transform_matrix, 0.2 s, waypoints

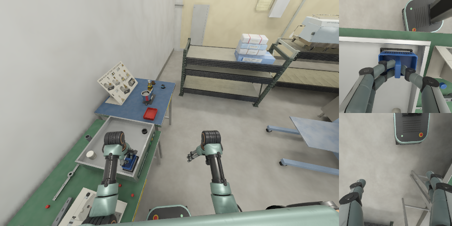R 395 -215 954, 0 0 -100, 0 100 0, 126, tips 0 -75 146, 12 74 147, -12 74 147. L 421 229 951, 0 0 -100, -96 29 0, 7, tips 0 17 145, 12 -7 146, -12 -7 146. Base. Camera 132 -5 1661, 67 -5 -74, -7 -100 0
right matrix: -1.000 0.000 -0.002 0.395 0.000 1.000 0.000 -0.215 0.002 0.000 -1.000 0.954; gripper: 0.126; thumb: 0.000 -0.075 0.146; index: 0.012 0.074 0.147; middle: -0.012 0.074 0.147
left matrix: -0.290 -0.957 0.001 0.421 -0.957 0.290 -0.002 0.229 0.002 -0.002 -1.000 0.951; gripper: 0.007; thumb: 0.000 0.017 0.145; index: 0.012 -0.007 0.146; middle: -0.012 -0.007 0.146
base: 0.000 0.000 0.000

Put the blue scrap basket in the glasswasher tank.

left matrix: -0.299 -0.954 0.008 0.424 -0.954 0.299 -0.012 0.228 0.009 -0.011 -1.000 0.945; gripper: 0.000; thumb: 0.000 0.002 0.138; index: 0.012 0.003 0.141; middle: -0.012 0.004 0.141
